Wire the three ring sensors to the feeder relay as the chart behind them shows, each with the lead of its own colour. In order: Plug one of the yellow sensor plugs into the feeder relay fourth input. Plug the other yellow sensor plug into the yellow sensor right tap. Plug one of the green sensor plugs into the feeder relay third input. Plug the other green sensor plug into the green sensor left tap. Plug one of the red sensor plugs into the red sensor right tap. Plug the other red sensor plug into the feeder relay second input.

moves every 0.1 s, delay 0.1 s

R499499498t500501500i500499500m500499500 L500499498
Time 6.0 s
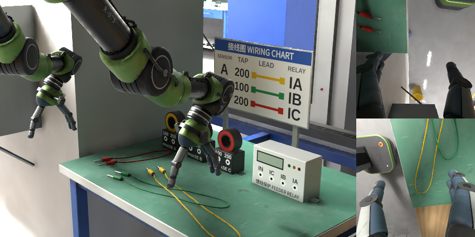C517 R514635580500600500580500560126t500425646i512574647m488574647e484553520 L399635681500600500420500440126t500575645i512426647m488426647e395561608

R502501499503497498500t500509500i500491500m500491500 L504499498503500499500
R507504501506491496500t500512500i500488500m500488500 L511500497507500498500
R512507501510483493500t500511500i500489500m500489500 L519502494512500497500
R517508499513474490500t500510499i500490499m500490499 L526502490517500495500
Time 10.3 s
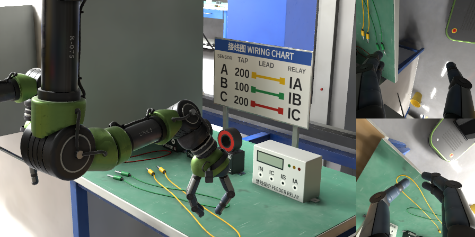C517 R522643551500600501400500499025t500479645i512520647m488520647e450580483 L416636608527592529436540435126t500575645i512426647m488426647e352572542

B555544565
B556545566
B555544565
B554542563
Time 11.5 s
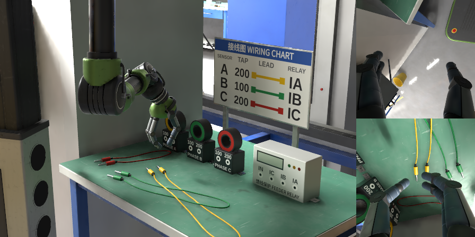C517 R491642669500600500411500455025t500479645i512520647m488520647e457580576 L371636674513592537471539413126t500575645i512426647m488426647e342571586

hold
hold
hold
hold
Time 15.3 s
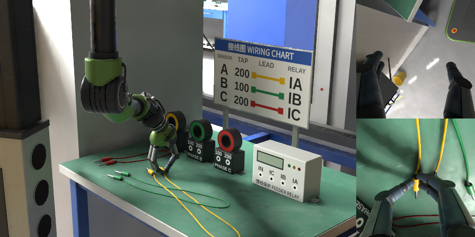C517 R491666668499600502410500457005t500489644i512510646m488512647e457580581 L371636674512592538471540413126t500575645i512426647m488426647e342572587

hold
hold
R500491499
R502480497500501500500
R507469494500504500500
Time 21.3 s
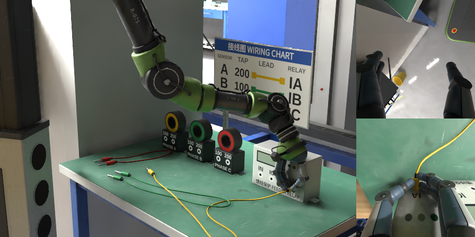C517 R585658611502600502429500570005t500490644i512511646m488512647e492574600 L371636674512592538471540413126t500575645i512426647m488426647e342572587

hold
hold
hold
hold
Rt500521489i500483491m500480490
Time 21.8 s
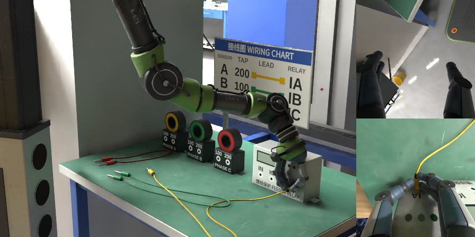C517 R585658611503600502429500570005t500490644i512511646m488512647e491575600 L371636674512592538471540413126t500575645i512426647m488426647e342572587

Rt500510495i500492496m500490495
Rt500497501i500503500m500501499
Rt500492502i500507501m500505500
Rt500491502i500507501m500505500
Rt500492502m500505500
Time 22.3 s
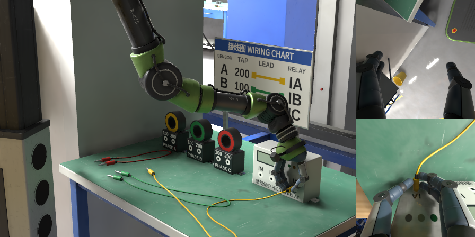C517 R584658611503600502429500570013t500485645i512515647m488515647e491575600 L371636674512592538471540413126t500575645i512426647m488426647e342572587

Rt500498500i500502500m500502500
hold
R498493499t500498500i500502500m500502500
R496483498500499500500t500498500
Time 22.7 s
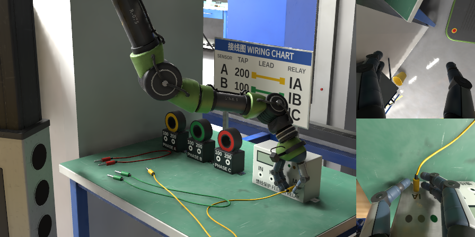C517 R584658611503600502429500570020t500481646i512518647m488518647e491575600 L371636674512592538471540413126t500575645i512426647m488426647e342572587

R488475497500496500500m500502500
R476473497500492500500
R462479505500487500500
R452488519500483500500
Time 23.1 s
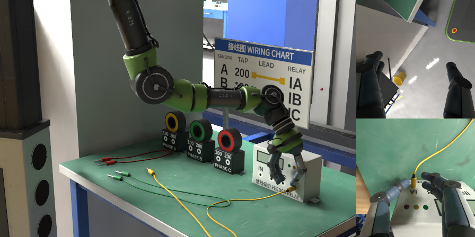C517 R580650610503600502425500566024t500479646i512520647m488520647e485577598 L371636674512592538471540413126t500575645i512426647m488426647e342572587

R444495529500480501500
R439496530500479501500
R437496529500478501500
R437496529500478500500
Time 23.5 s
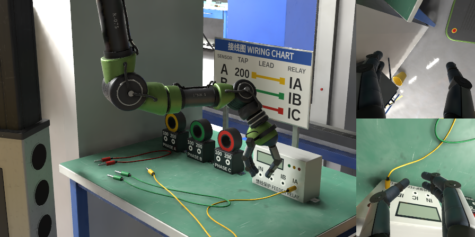C517 R561648619502600502412500548025t500479646i512520647m488520647e468580594 L371636674512592538471540413126t500575645i512426647m488426647e342572587

R437498531500477500500
R437499532500477500500
R437500532500477501500
R438500532500478501500
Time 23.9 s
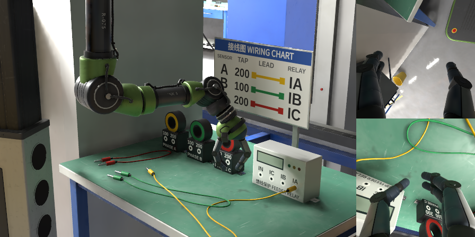C517 R540647630501600502403501523025t500479646i512520647m488520647e453580587 L371636674512592538471540413126t500575645i512426647m488426647e342572587

R439500533501478501500
R439501533501478501500
R438501534501478501500
R438502534500478501500
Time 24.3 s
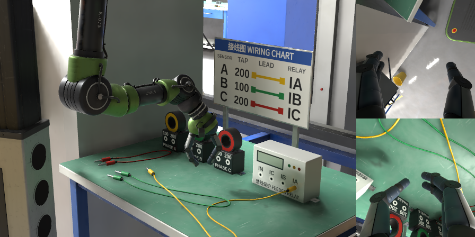C517 R520647641501600502400501498025t500479646i512520647m488520647e446579576 L371636674512592538471540413126t500575645i512426647m488426647e342572587

R439502534500478501500
R439502534500478501500
R440502533501478501500
R442501533501479501500
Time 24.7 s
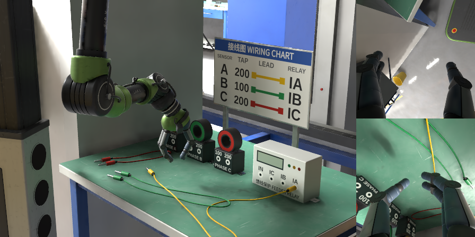C517 R499648652501600501404501472025t500479646i512520647m488520647e449577569 L371636674512592538471540413126t500575645i512426647m488426647e342572587

R450506529501482501500
R461514526500487501500
R474520521500492501500
R485519515500496501500
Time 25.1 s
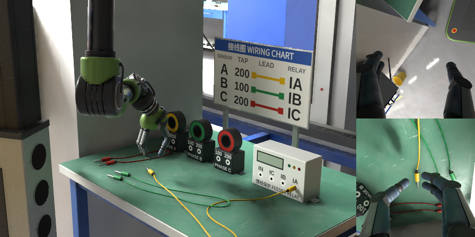C517 R483650662500600501411501454025t500479646i512520647m488520647e456578568 L371636674512592538471540413126t500575645i512426647m488426647e342572587

R493513509
hold
hold
hold
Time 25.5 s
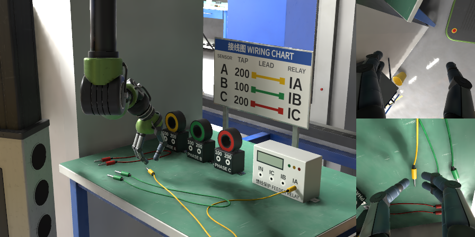C517 R481655665500600501412500452025t500479646i512520647m488520647e458579572 L371636674512592538471540413126t500575645i512426647m488426647e342572587

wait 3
R501500500
hold
hold
R500500499
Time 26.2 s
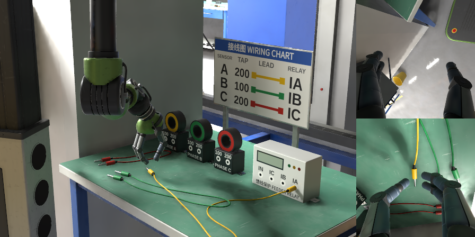C517 R481655665500600501412500452025t500479646i512520647m488520647e458579572 L371636674512592538471540413126t500575645i512426647m488426647e342572587

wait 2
R502507499500502500500
R503514498500504500500
R504521498500505500500
R503523498500505500500
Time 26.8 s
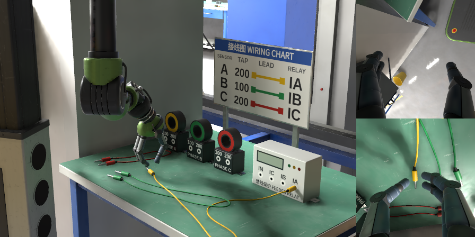C517 R482658664500600501411500454025t500479646i512520647m488520647e458579573 L371636674512592538471540413126t500575645i512426647m488426647e342572587

R502521498
R501517498
R500512499
R500509500
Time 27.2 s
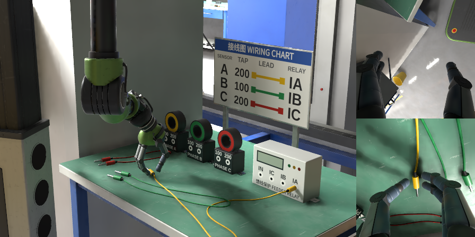C517 R482665664499600501410500457025t500479646i512520647m488520647e458579575 L371636674512592538471540413126t500575645i512426647m488426647e342572587

hold
hold
hold
Rt500505500i500495500m500494500
hold
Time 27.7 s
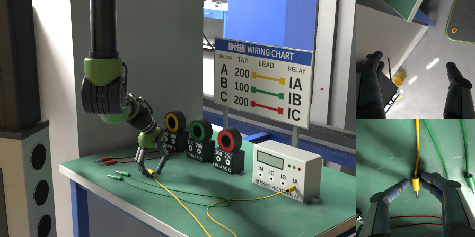C517 R482666664500600501410500457024t500479646i512520647m488520647e458579576 L371636674512592538471540413126t500575645i512426647m488426647e342572587

Rt500505500i500495500
Rt500505500i500495500m500494500
Rt500505500i500495500m500494500
Rt500505500i500495500m500494500
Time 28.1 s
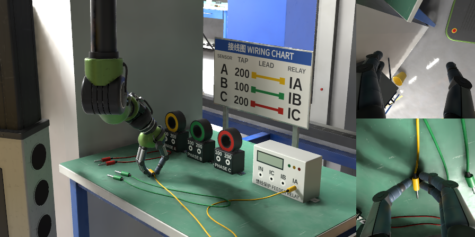C517 R482666664500600501410500457014t500484646i512515647m488514647e458579576 L371636674512592538471540413126t500575645i512426647m488426647e342572587

Rt500500499i500495500m500499500
Rt500505498i500496499m500495498
Rt500516493i500489495m500487494
Rt500525487i500483491m500481490
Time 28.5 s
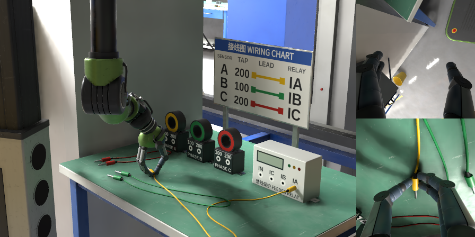C517 R482666664500600501410500457010t500485646i512511647m488512647e458579576 L371636674512592538471540413126t500575645i512426647m488426647e342572587

Rt500527485i500481490m500478489
hold
R500501499i500481491
Rt500525487
hold
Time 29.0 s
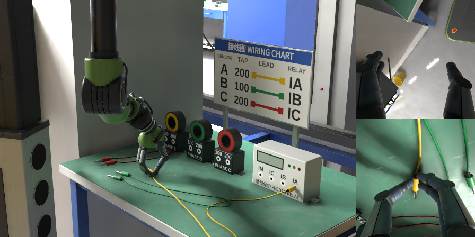C517 R482666664500600501410500457005t500488644i512510646m488511646e458579576 L371636674512592538471540413126t500575645i512426647m488426647e342572587

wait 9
R500490500
R500479502500502501500
R500468509500508502500
R499464517500516503500
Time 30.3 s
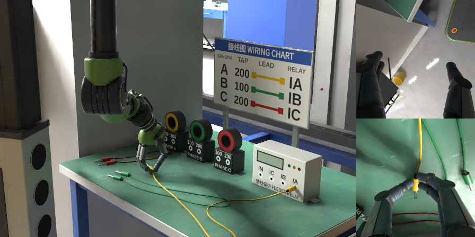C517 R482662665499600501409500458005t500488644i512510646m488511646e458579575 L371636674512592538471540413126t500575645i512426647m488426647e342572587

R499466528499526504500
R498470537499534505500
R499479544499538506500
R498487548500540507500
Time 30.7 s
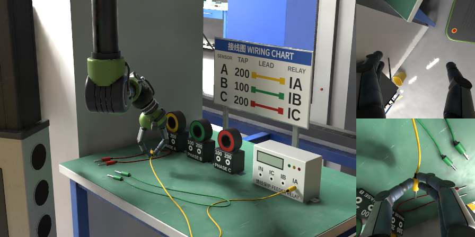C517 R482651674495600502401495487005t500488644i512510646m488511646e459580584 L371636674512592538471540413126t500575645i512426647m488426647e342572587

R499493550501540507500
R498495550502540506500
R499496548502538506500
R499498544503535505500
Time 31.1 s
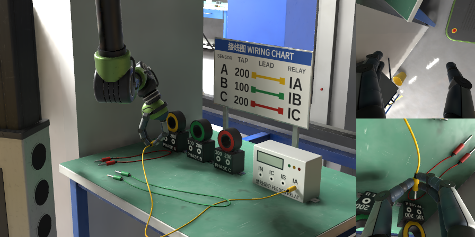C517 R481649691489599508406487533005t500488644i512510646m488511646e461580605 L371636674512592538471540413126t500575645i512426647m488426647e342572587

R503503538503530504500
R507510532502523503500
R512517525502516502500
R514521520501510501500
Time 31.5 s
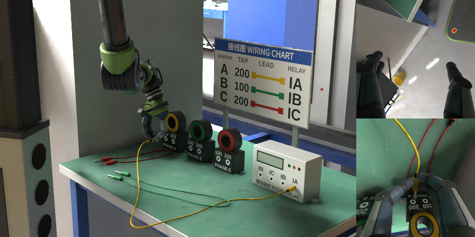C517 R483651704488598514423482562005t500488644i512510646m488511646e464575622 L371636674512592538471540413126t500575645i512426647m488426647e342572587

R513520513
R510515508501503500500
R505508503
hold
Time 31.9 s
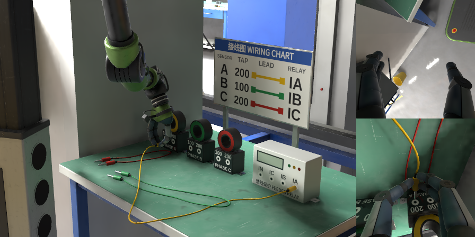C517 R487657709488598516428481567005t500488644i512510646m488511646e466571631 L371636674512592538471540413126t500575645i512426647m488426647e342571587

hold
R500499499
hold
hold
R502499502500500501500
